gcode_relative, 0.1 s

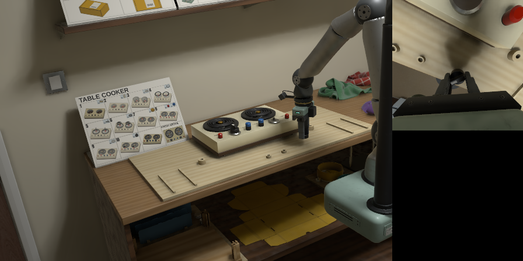R 381 61 58, 1 0 -100, 48 -88 1, 35. Base. Camera -777 1033 690, 85 -38 -36, -45 -89 -11

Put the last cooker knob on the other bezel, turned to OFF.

G91 G1 X6.0 Y1.6 Z5.1 A0.0 B0.0 C-7.6 S0.0
